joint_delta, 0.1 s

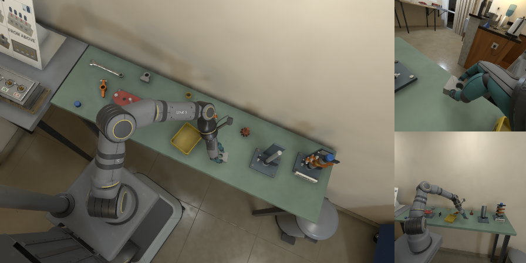R joints -30 45 -51 99 -12 65 157, 426 -208 68, 21 -45 -87, -91 -41 0, 12, tips 13 21 104, 13 54 105, 6 37 55. Torso joints 532. Base. Camera 138 -218 1084, 29 13 -95, 58 -81 6

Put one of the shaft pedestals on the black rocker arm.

R469398451564392392387488t501508498i501492498m500500499 B500500500
